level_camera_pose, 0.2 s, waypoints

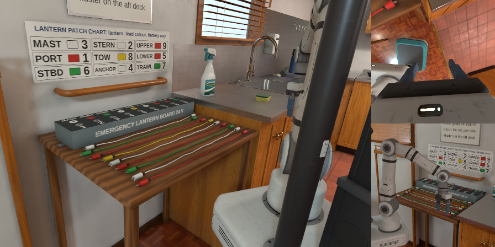R 461 259 944, 6 100 -1, 83 -5 55, 79. Base. Camera 392, 2 33 94, 100 -6 0
R615565486506600499583495555079 B500500500

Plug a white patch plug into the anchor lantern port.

R605565491509600500573493568043
